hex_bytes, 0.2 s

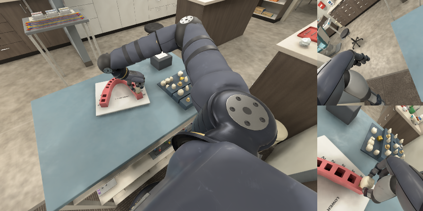R -113 484 495, 0 100 0, 86 0 51, 11, tips 15 28 124, 16 65 125, 7 45 63, -10 43 56, -22 42 51. L -470 257 -9, 0 100 0, 78 0 -62, 96, tips 15 12 123, 21 -106 124, 4 -106 125, -13 -107 122, -28 -104 102. Base. Head -52 52. Camera 567, 0 79 62, 100 0 0

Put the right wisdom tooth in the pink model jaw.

805801839800800800FFF800800800800800800800800800800800800800800800800800800800800800000800800800800800800800800800800800800800800800800800800800800
